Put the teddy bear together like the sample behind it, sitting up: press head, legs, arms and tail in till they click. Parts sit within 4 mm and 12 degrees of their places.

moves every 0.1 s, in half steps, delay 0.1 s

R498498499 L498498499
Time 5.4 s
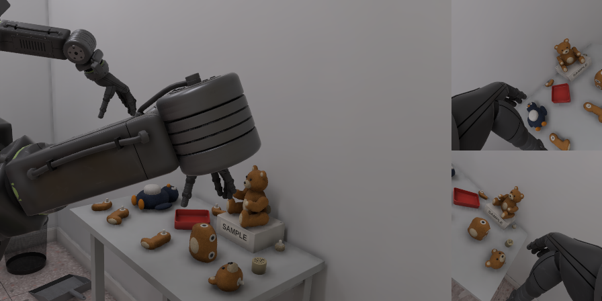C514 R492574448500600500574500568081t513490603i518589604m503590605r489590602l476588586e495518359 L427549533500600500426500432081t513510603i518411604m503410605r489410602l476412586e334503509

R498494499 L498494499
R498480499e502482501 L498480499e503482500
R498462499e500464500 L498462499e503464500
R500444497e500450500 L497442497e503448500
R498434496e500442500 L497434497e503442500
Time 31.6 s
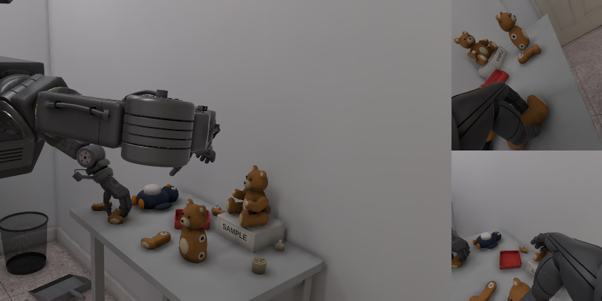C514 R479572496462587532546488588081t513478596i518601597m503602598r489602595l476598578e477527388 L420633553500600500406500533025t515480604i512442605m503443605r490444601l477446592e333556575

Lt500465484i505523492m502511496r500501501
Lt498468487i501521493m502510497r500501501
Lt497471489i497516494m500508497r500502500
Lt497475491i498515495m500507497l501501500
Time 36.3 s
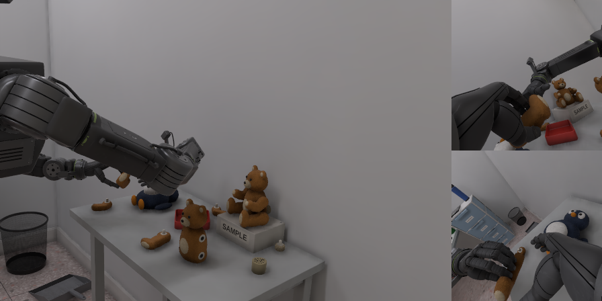C514 R434602558411537473493548588081t513478596i518601597m503602598r489602595l476598578e469568474 L424604555581556484442574466026t513482604i518443606m504442605r490441602l477448592e303583548

R465514486t500508505i500491506m500492505r500492505l500492506
R473510488t500512507i500487507m500488507r500488507l500490508
R482506490i500484505m500488505r500488505l500492505
R489502494t500506503i500493503m500488503r500489503
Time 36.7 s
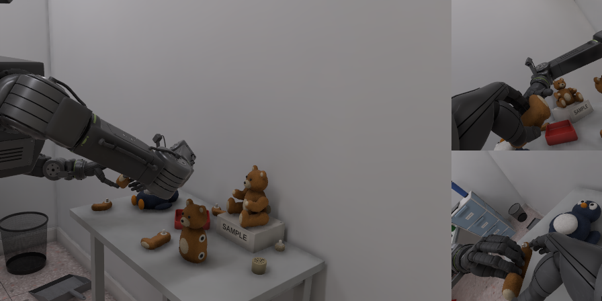C514 R428605556411536471492550586081t513484601i517593602m503594603r489595599l477589585e468570473 L424604555581556484442574466026t513482604i518443606m504442605r490441602l477448592e303583548

Rt500506502i500501500m500496501r500493501l500499501 L500498497
Rt500509502i499499500r500498500l500499501
Rt501527504i499488503m501492501
Rt502542501i499477504m501486501
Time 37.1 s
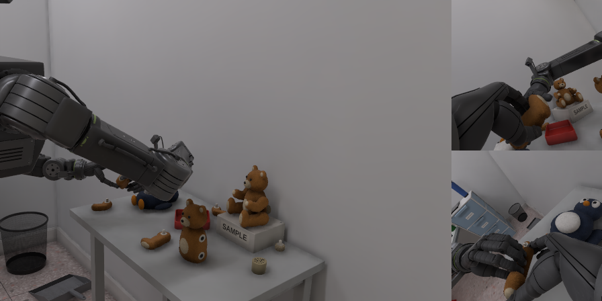C514 R427605556411536472493550586081t512491604i518590604m503589605r489584602l477585587e468571473 L424604554581556484442574466026t515482605i518443605m504443605r490443602l477448592e303583548

Rt502544498i499475503m501483501
R497500497t502546498i498472504m501480500r500498500l500499501
Ri497471504r500497500l500498501 Lt499479494i500512497m500506498
Lt499493499i500504499m500502499r500501500
Rt503544498 Lt500501500i500499500m500499500r500499500
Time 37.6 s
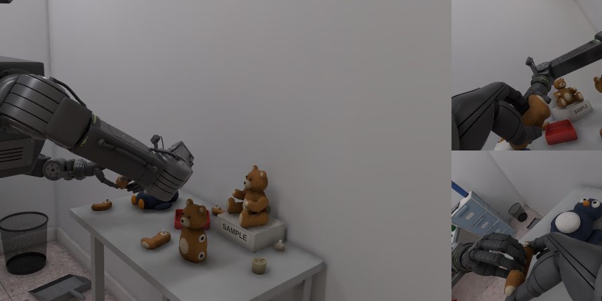C514 R427605556411536472492550586081t512496605i519590604m502588605r489583602l477583589e468571473 L424604555581556484442574466027t515483605i517443605m503443605r490443602l477448592e302583548

L501496496i500498500m500498500r500498500l500498500
Lt500500499i500497500m500497500r500497500l500497500
Lt500500499i500496500m500497500r500497500l500496500
Lt500503499i501492500m500494500r500494500l500493500
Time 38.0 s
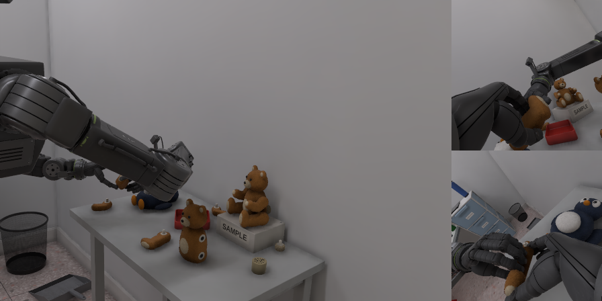C514 R427605556411536471492550586081t512496605i519590604m502588605r489582602l477582589e468571473 L424604555581556484442574466032t515486604i517443605m503441605r490441602l477446592e302583548

Lt499508500i501485500m500490500r500489500l499485500
L500498497t498509500i501482500m500489500r500489500l499483500
Ri496469504m503480500 Lt499505500l500488499
Lt499501500i500497500
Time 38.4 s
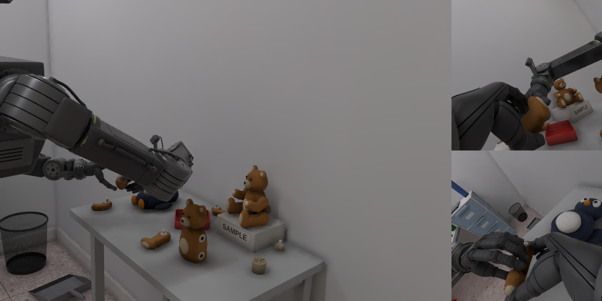C514 R426605556411536471492550586080t513496605i519590604m501588605r489582602l477582589e468571473 L424604554581556484442574466053t513494604i518426605m503430605r490430602l476429592e303583548

Li500503500m500499500
hold
Li500503500
L498498499
hold
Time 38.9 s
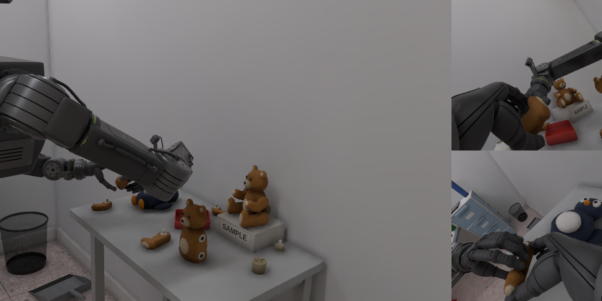C514 R426605556411536471492550586081t513496605i518590604m501588605r489582602l477582589e468571473 L424604555581556484442574466053t513493604i518428605m503428605r490428602l477426591e303583548

L497496497
Rt501543498i496468504m504480500 L494494498
L487490500
R502498494 L478480505497500500500
R505500488500502497500 L467468509493502502500
